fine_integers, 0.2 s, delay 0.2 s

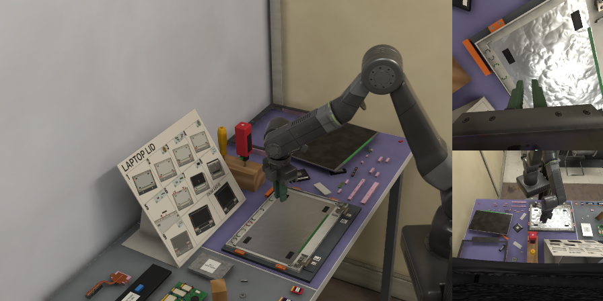R 217 494 60, 0 0 -100, -79 -62 0, 14. Base. Camera -1283 527 1142, 85 7 -52, 4 -100 -7
21713,49358,6010,28223,-13726,52,1449,0,0,0

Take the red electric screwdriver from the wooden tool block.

23835,50553,9624,29899,-9485,75,5805,10,-1,-2
